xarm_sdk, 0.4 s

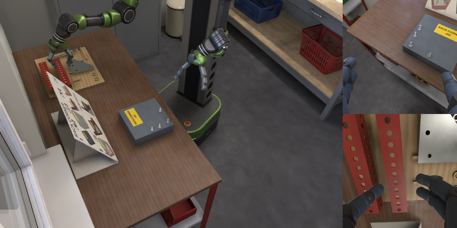R 747 -317 113, 5 1 -100, -92 40 -4, 50, tips 0 -34 146, 12 33 147, -12 33 147. L 512 337 214, 62 16 -77, 12 -99 -11, 126, tips 0 75 145, 12 -74 147, -12 -74 147. Base. Camera 1466 928 1229, -54 -39 -74, -62 78 4
right.set_servo_cartesian([746.9, -317.2, 113.2, -177.7, 1.8, -113.6])
right.set_gripper_position(336)
right.move_thumb(0.0, -34.0, 145.7)
right.move_index(11.5, 33.0, 146.7)
right.move_middle(-11.5, 32.8, 146.6)
left.set_servo_cartesian([511.6, 337.2, 213.8, -172.0, -39.3, 2.0])
left.set_gripper_position(850)
left.move_thumb(0.0, 75.2, 145.4)
left.move_index(11.5, -74.1, 146.5)
left.move_middle(-11.5, -74.1, 146.5)
base.move(0.0, 0.0, 0.0)

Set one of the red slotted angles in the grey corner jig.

right.set_servo_cartesian([754.3, -334.8, 101.3, -180.6, 0.2, -113.4])
right.set_gripper_position(339)
right.move_thumb(0.0, -34.3, 145.8)
right.move_index(11.5, 32.6, 146.7)
right.move_middle(-11.5, 32.4, 146.6)
left.set_servo_cartesian([511.2, 337.2, 214.0, -172.1, -39.4, 2.1])
base.move(0.0, -0.1, 0.0)
